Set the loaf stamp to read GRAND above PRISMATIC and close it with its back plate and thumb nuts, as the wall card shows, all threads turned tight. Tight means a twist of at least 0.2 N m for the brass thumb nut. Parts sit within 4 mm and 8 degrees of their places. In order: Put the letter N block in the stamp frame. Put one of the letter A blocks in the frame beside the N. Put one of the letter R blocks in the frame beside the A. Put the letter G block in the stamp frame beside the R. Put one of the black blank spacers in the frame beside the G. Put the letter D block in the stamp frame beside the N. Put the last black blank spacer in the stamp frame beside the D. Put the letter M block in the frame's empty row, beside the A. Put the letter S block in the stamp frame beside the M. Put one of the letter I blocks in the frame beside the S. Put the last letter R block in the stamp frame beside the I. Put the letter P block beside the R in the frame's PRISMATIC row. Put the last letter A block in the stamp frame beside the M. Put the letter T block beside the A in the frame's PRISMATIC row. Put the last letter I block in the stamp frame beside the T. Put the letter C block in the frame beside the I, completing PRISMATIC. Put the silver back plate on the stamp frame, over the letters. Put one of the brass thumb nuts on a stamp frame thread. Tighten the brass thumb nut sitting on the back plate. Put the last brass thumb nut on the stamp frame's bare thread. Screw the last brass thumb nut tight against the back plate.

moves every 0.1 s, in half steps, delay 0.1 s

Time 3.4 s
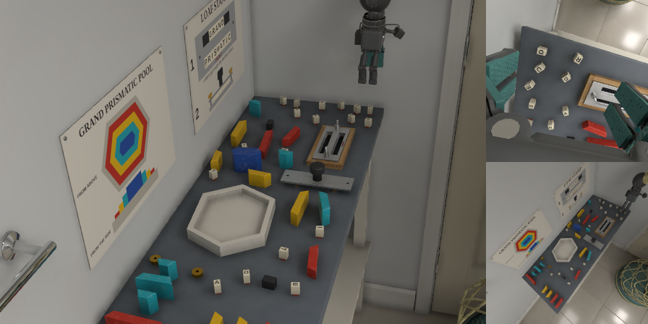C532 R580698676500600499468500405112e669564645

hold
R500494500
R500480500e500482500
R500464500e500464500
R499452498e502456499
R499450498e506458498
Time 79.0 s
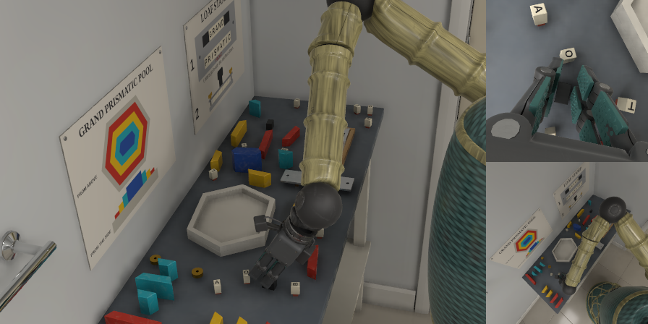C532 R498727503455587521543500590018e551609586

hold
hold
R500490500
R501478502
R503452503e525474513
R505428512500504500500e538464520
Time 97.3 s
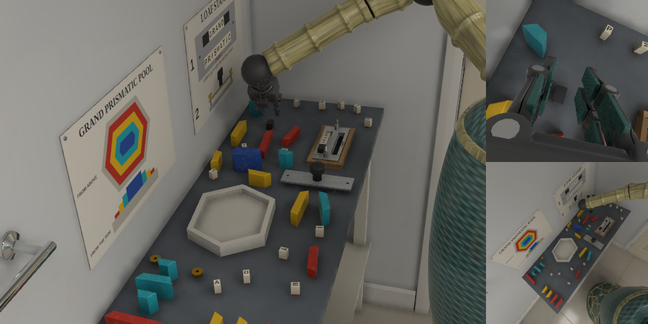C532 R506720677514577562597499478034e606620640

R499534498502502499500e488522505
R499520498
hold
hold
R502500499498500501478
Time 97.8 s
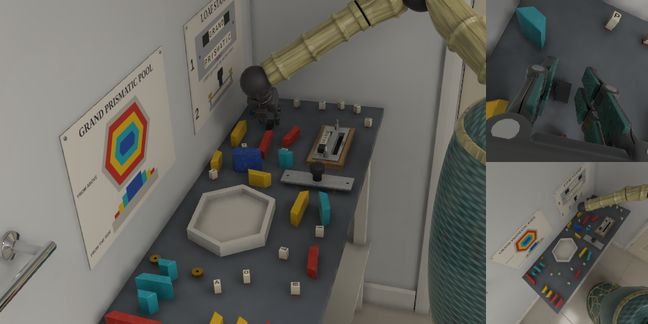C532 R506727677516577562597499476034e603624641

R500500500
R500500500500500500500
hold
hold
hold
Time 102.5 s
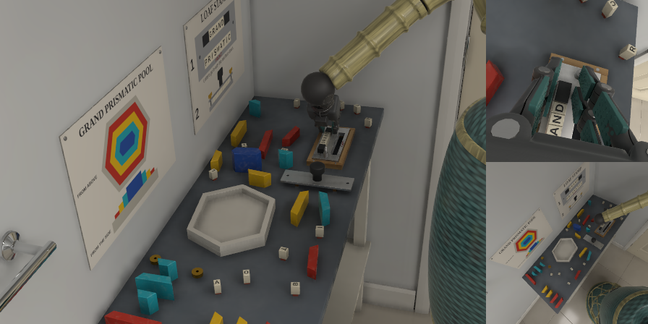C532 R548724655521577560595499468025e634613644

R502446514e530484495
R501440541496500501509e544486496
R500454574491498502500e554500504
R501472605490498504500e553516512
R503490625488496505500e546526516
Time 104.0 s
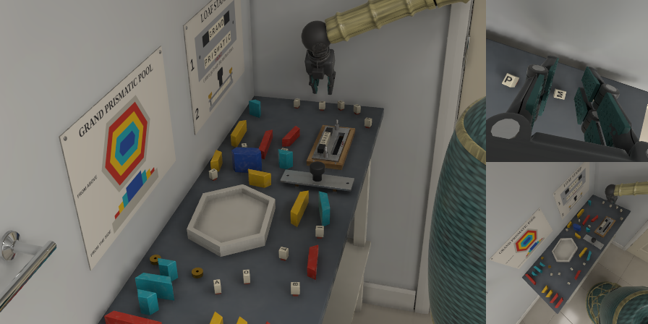C532 R549717705514587547596500473034e650623650

hold
hold
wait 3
R499506498
R497514497
R499528496
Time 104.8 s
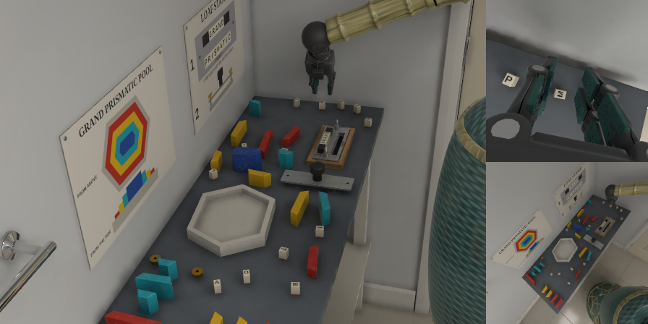C532 R549718705514587547596500473034e650623650

R500538497500498500500
R499534498
R499520498e498512504
hold
hold
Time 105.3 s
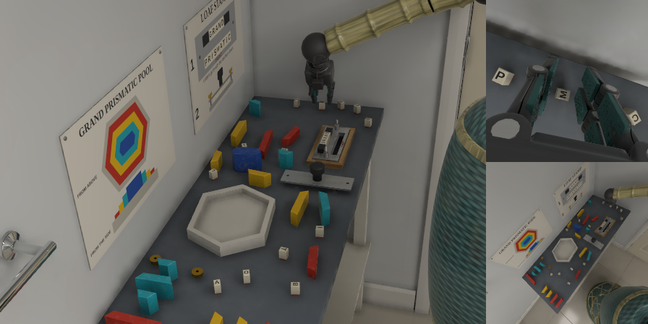C532 R549726704513587547596500474034e648626651

R500498500
R500500500500500500479
hold
hold
hold
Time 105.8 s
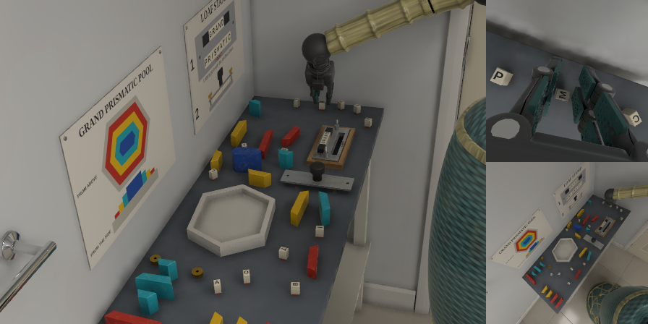C532 R549726704513587547596500474017e649626651

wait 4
R499490498
R499476496
R500448479e513478491
R502424456e522466486
R506420418500502500500e527456482
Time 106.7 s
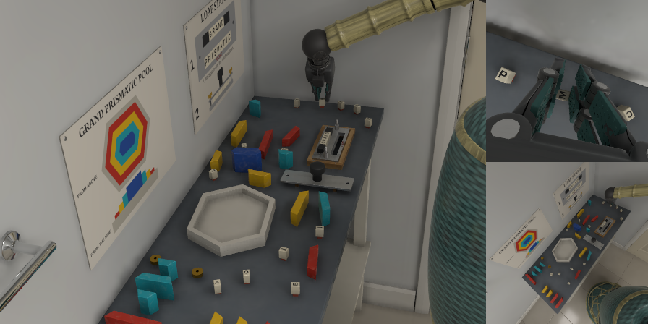C532 R549721703513587547596500474017e650624650

R509434386500504500500e521454479
R511462366500504497500e513462481
R510486359499504498500e501474486
R509506357499506498500e490476488
R511520360e475480490
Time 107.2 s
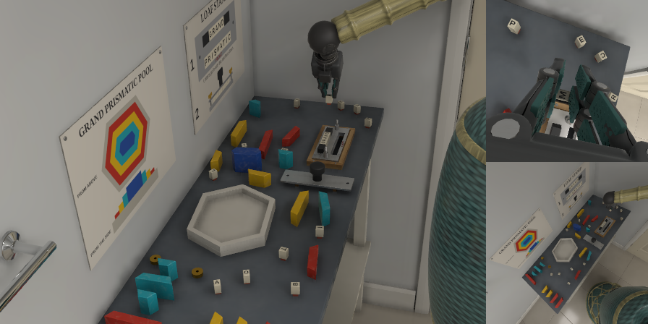C532 R551706672514587548596501472017e656613645

R509536376e468488493
R507546401497504500500e463498500
R504540438e470504502
R502524472e484506503
R502512490
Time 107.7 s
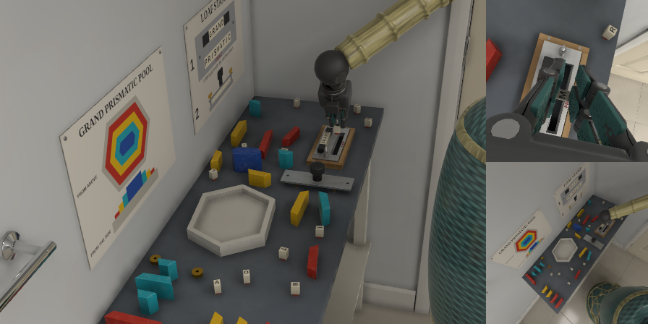C532 R553715644516587547595500469017e648610644

hold
hold
hold
R500502497
R500506497
R499508498
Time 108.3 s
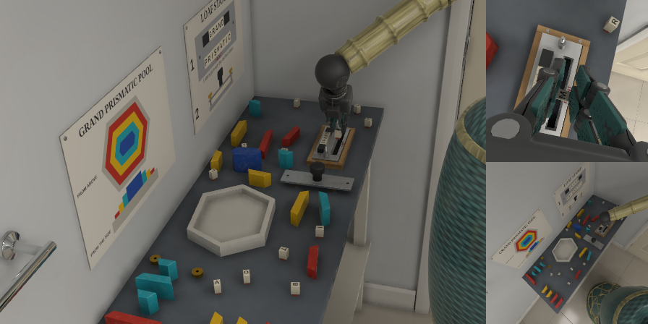C532 R554717642516587547595500468017e648611645

R499510498
R499510498
R499512498
R500512500
R502510499
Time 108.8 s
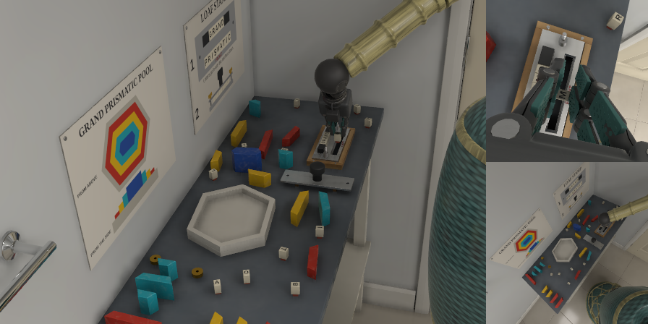C532 R553720642516587547595500468017e646612645

R500510497
R499510498
R498510501
R500510500500502500500
R500510497e495510504
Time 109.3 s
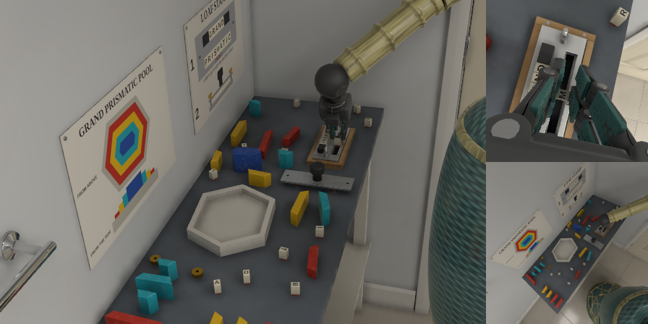C532 R554723642516587546595500468017e645613645

R499510498
R500508500
hold
hold
R500500500
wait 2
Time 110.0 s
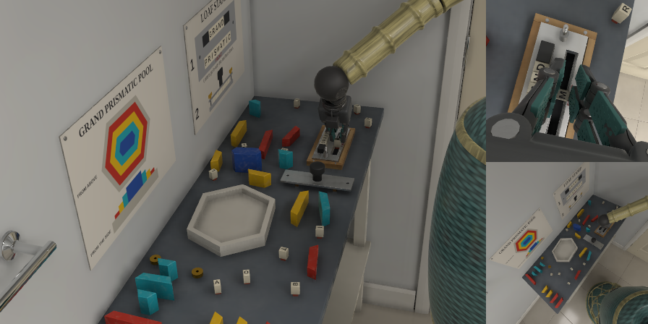C532 R554724642516587546595500468017e644614646

hold
R499500498500500500510
R499500498500500500507
hold
hold
R500496500
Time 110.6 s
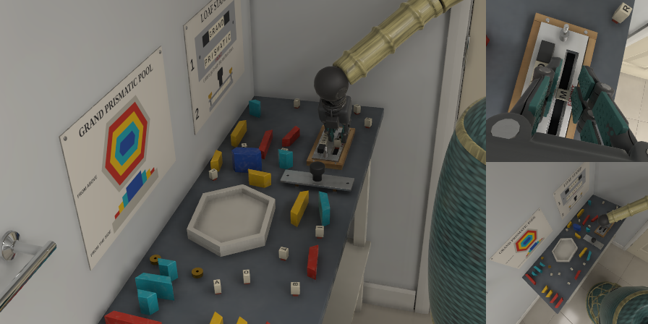C532 R553724642516587546595500468024e644614646

R502488499
R496474498
R482450494e498478489
R458438489502504499510e473472484
R423450482500508497500e429474479
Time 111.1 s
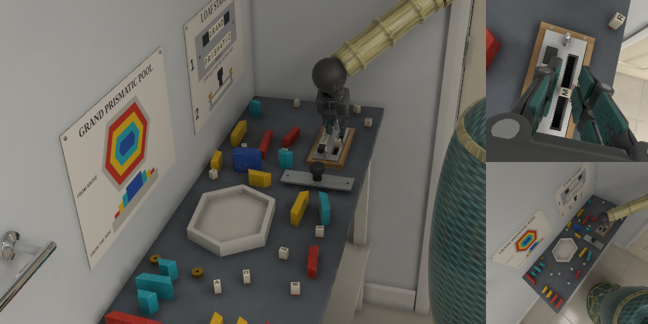C532 R551717641516587546595500467025e645611644

R393470474499510498500e391482475
R373490470500510500500e370494472
R380504472501510502500e373504473
R404518475501508502500e395516477
R433526484501506502500
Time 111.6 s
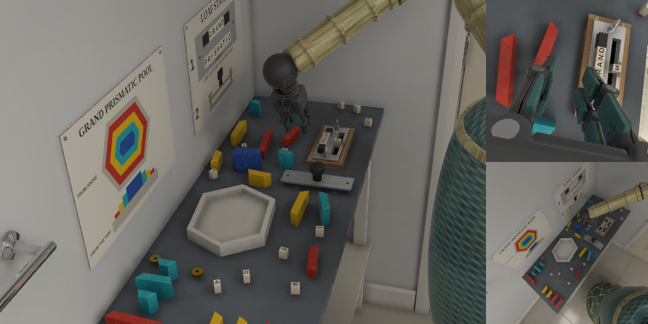C532 R522712634521587544591499459034e617608638

R468524493
R490516498
R500506500
hold
hold
